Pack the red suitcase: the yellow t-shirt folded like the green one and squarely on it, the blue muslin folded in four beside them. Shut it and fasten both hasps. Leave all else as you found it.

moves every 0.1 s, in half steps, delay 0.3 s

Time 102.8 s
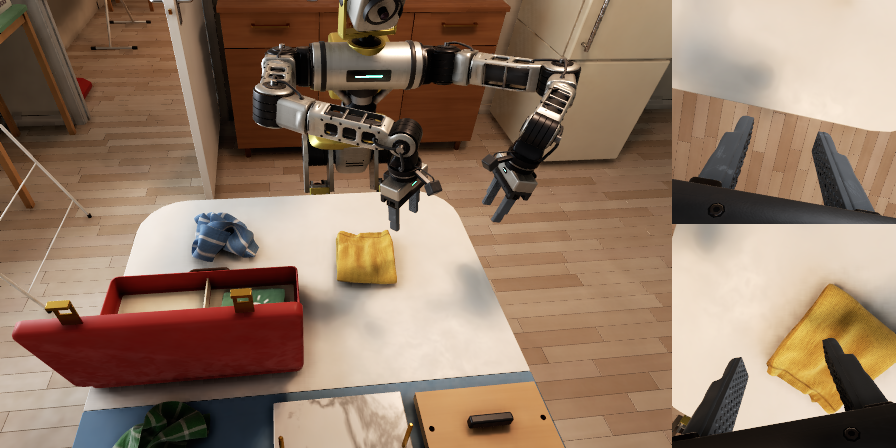C543 R548669442514599501441509420063e474614468 L598666448481598498488500599050e641615513

R512496500496472498500 L488500496
R510496500496472498496 L488500498
R510496500496472498500 L488500498
R512496500496472498500 L488500498
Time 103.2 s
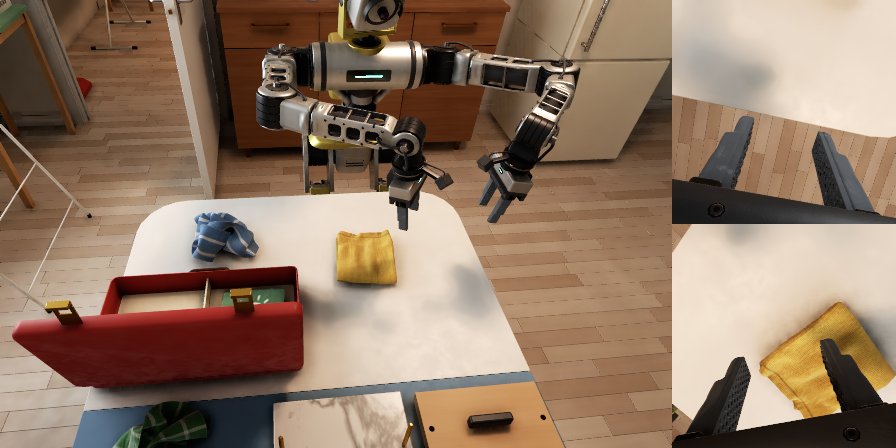C543 R551668442515599501461507408059e475615468 L595666447481598498488500599050e640615511

R512498500496474498500 L488500498
R510498498496476498497e506494502 L488500500
R510498500496476498500 L488500500
R510496500496476498500 L488500498
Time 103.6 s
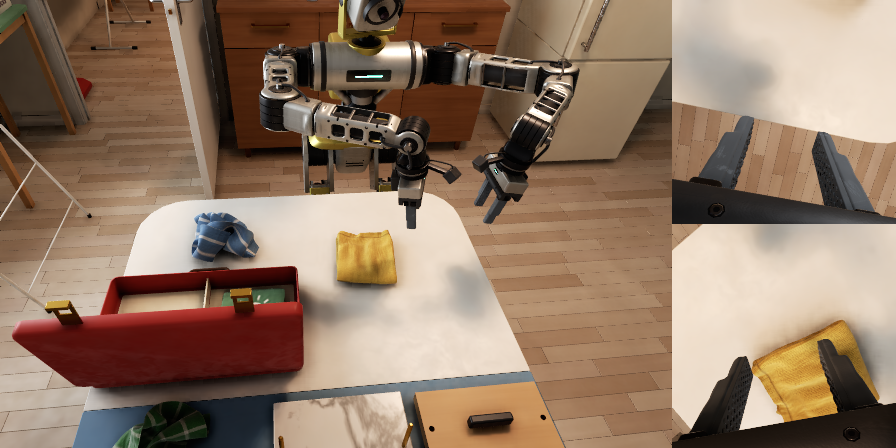C543 R553667443517599502484504401052e477616468 L592666447481598498488500599050e639614510

R510498500496478498500 L488500498
R508498500498480498500 L490500498
R508498500498480498500 L490500500
R508498500498482498497 L490500500
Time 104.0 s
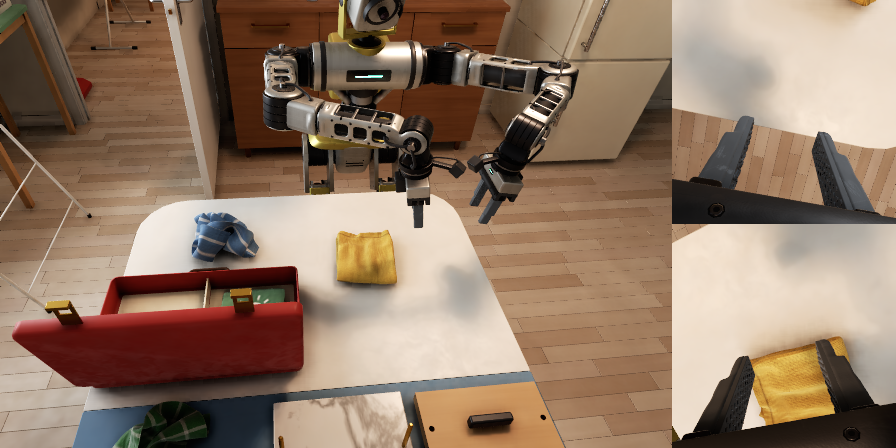C543 R555667442518598502499502400052e479615469 L590666446481598498488500599050e638614509

R506500500498488498500
hold
hold
L500500500
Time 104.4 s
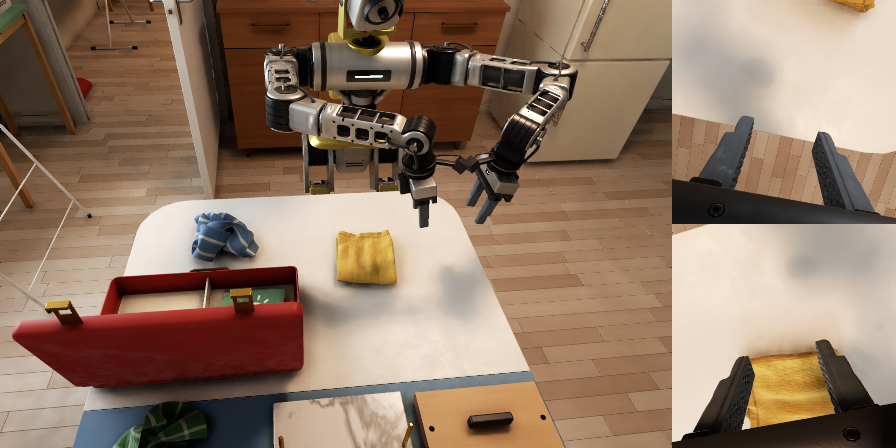C543 R557666443519598503513500401052e480616469 L588666446481598498488500599050e637614508

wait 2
B496500500
B484500500
B469500500
B456500500
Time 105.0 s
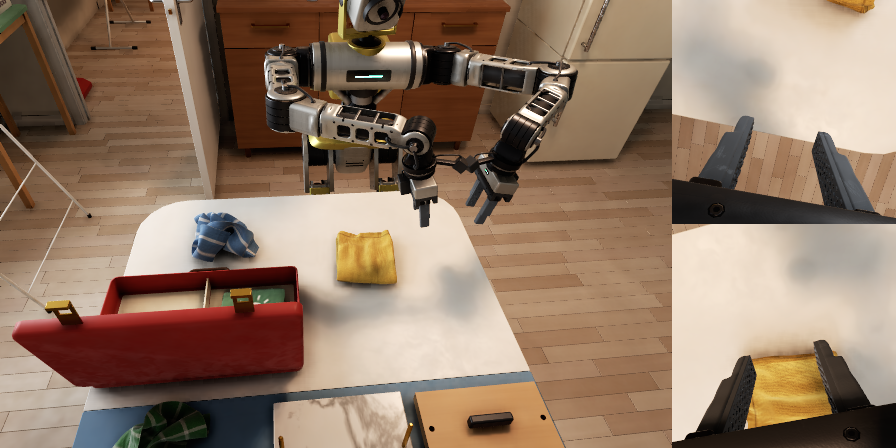C543 R557667443519598503512500401049e480616469 L588666446481598498488500599050e637614508

B448500500
L500500500 B446500500
B451500500
R500500500 B462500500
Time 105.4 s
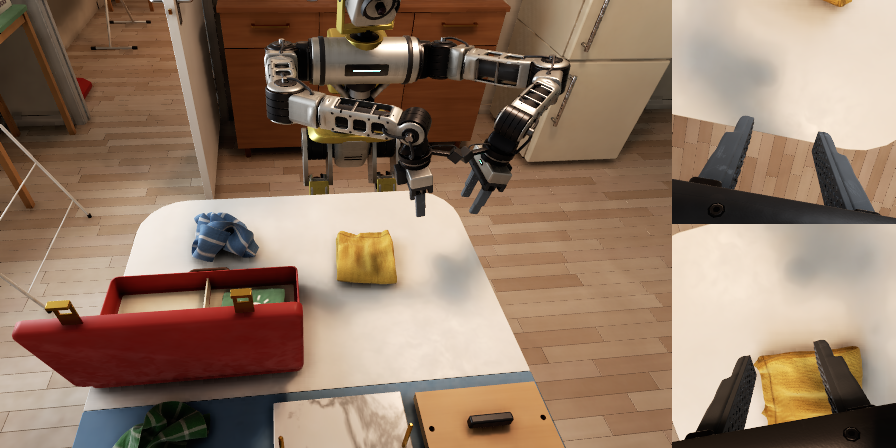C543 R555667457519598503512500401049e478616486 L586666461481598498488500599050e635614525

B477500500
B492500499
B501500494
B502500485
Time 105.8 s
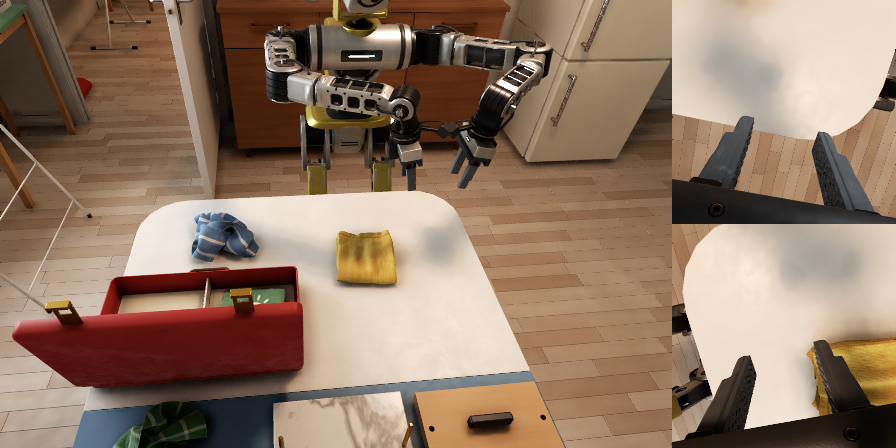C543 R553666478519598502512500401049e476616503 L584666481481598497488500599050e633614543

B501500475
R498498502 L498498502 B500500466
L498500500 B499500458
L498500498 B499500450
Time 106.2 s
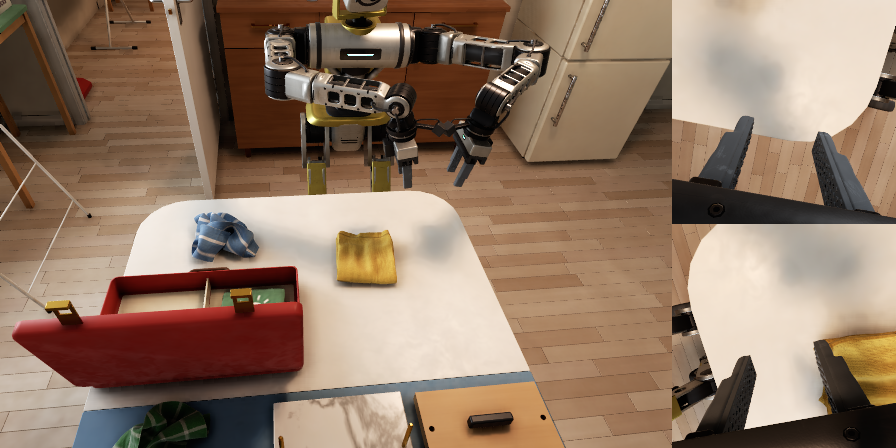C543 R549667476519598502509500400049e472616505 L580666479481598498491500600050e631614538

R498500500 B500500442
L498500500 B500500436
B500500431
B500500427
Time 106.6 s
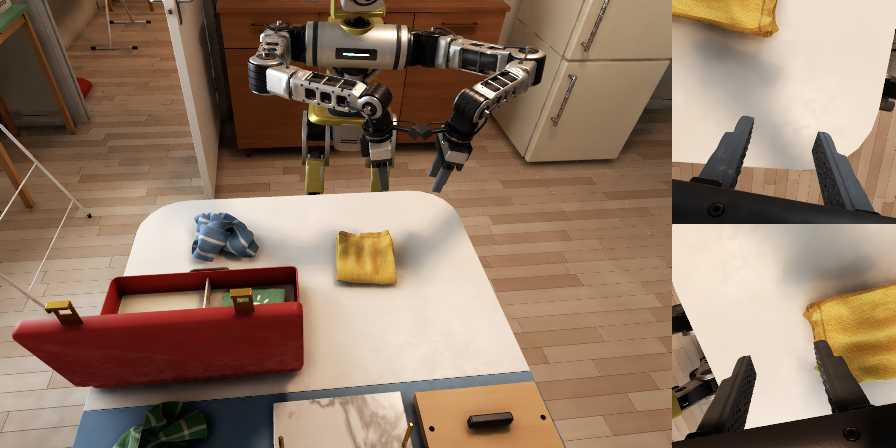C543 R532666474519598499496500400049e459616513 L564666472481598501504500600050e621614522

B500500423
B500500421
B500500420
B500500420
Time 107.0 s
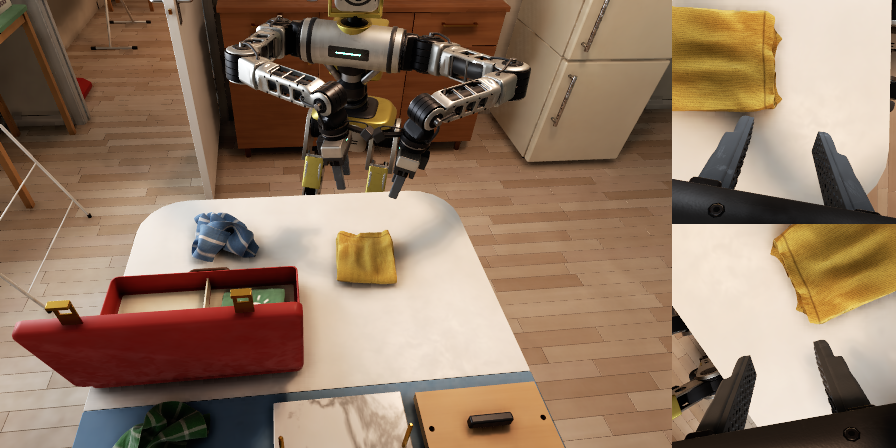C543 R502666474519598495471500404049e442616529 L532666465482598506529500596050e602614501

B500500421
B500500423
B500500426
L500500500 B500500431
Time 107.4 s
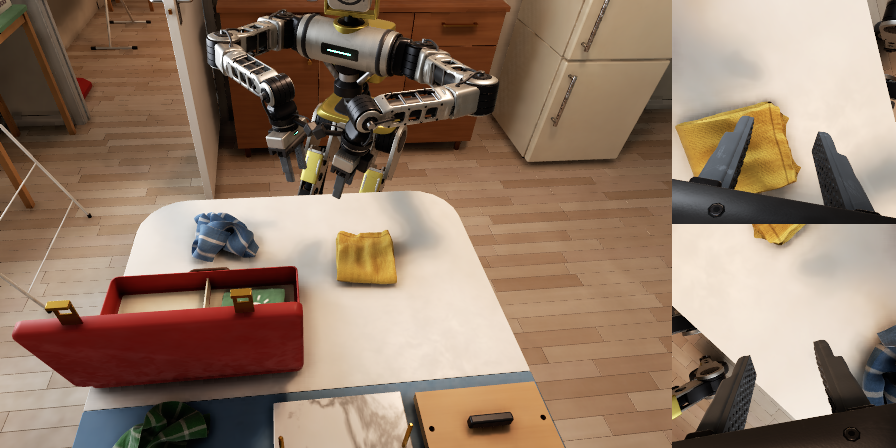C543 R473666482517598490449500414049e428616550 L500666466484598510551500586050e576614484

B500500437
B500500443
B500500450
B500500458
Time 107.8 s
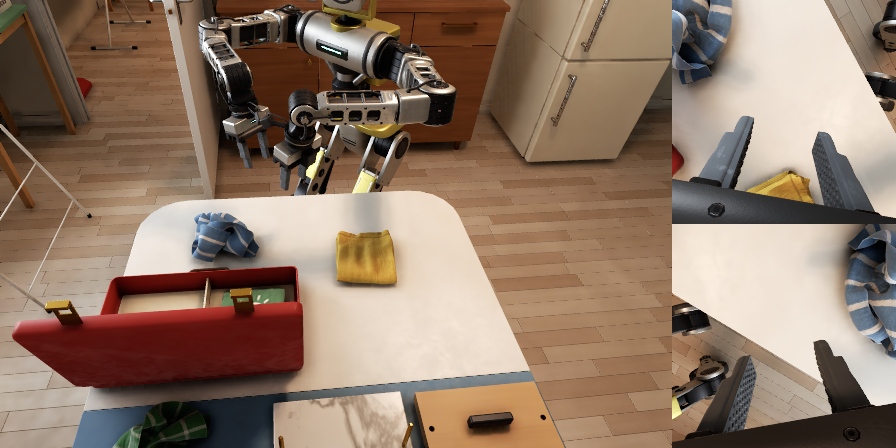C543 R452666493515598487434500425049e420616571 L475666472486598513567500575050e551614475

B500500466
R502500498 L502500498 B500500475
B500500485
R502500498 L502500498 B501500494
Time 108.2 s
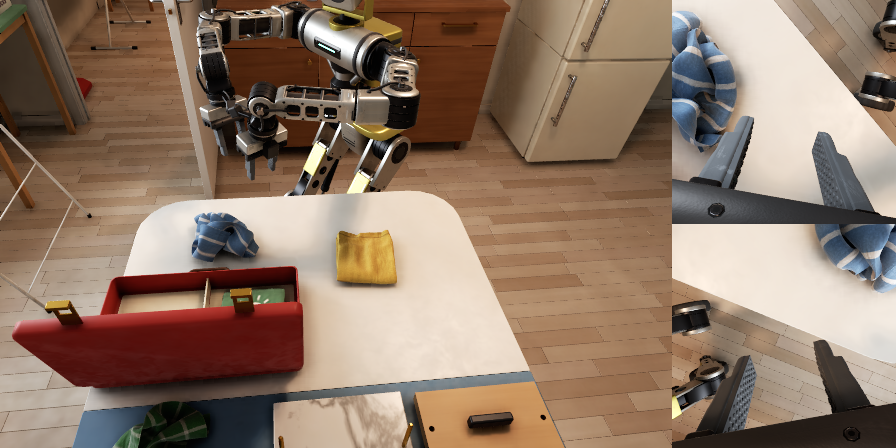C543 R438666504513598485423500436049e418616584 L458666480488598514577500564050e535614472

L502500500 B509500499
B524500501
B540500500
B549500499
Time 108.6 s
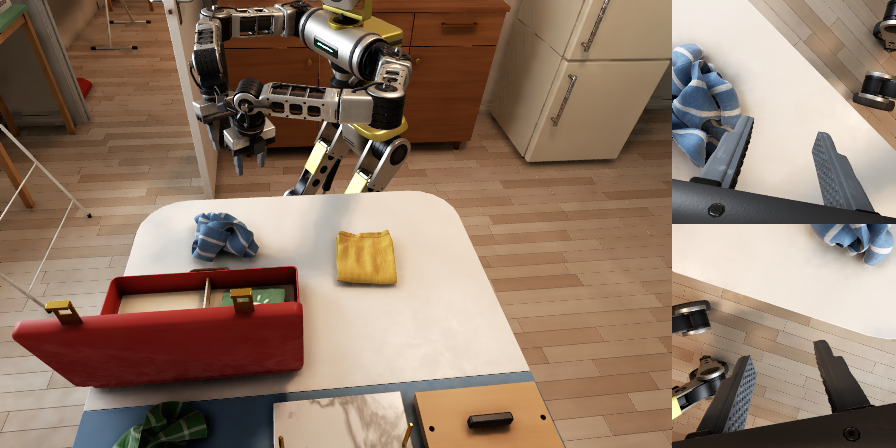C543 R435666507512598485421500439049e417616586 L453666482489598515579500561050e531614470

B551500499
B546500500
B535500500
B518500500
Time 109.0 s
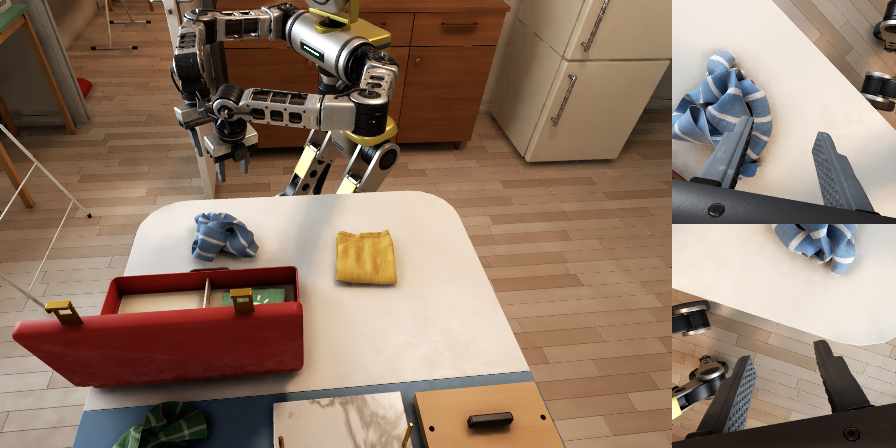C543 R418667494512598485421500439049e402616574 L437666470489598515579500561050e516614459

B505500502
B500500509
B502500519
B506500529
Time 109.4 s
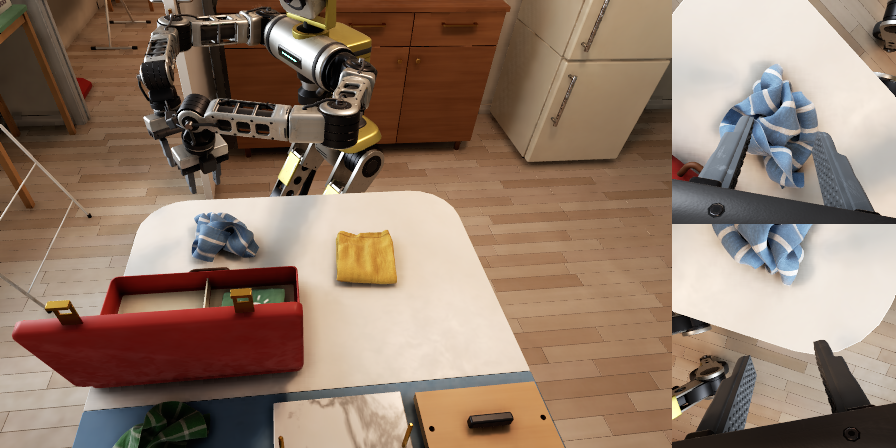C543 R410667488512598485421501439049e393616568 L429667463489598515579499561050e508614452

R500500498 L502500498 B510500537
L502500498 B512500545
B514501553
R502500500 B515501560
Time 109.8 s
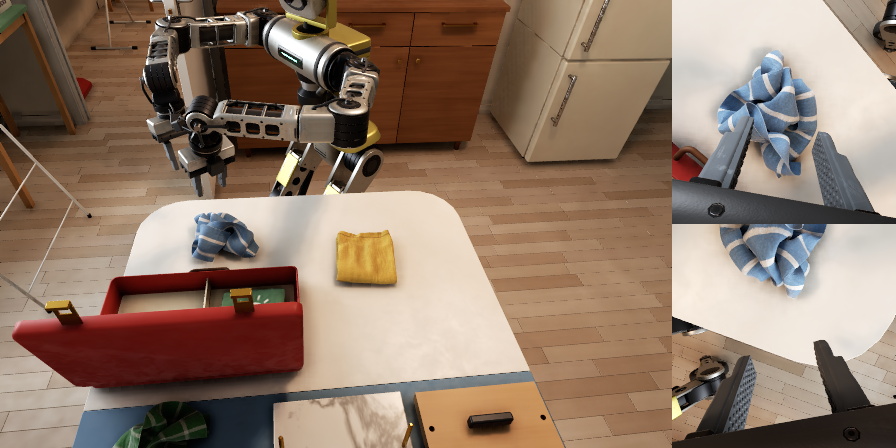C543 R415666482513598486425500434049e393616558 L436666458488598514575500566050e516614452

B517501566
L502500500 B518501571
B519501575
R502500498 B519501578
